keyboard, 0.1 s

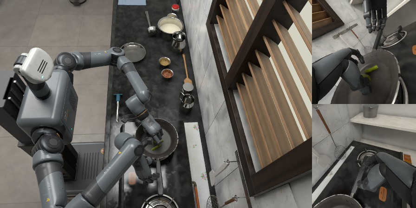R 43 1024 291, 49 83 26, 12 23 -97, 35, tips 17 21 123, 26 73 125, 6 72 125, -15 73 120. L 48 1102 459, 28 92 -29, -65 40 65, 29, tips 18 -14 108, 27 -75 108, 6 -43 71, -13 -41 62. Camera 1276, 4 85 52, 100 -5 0

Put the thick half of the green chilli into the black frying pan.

L> a2 r15 w12 x1 thumb 0 -1 0
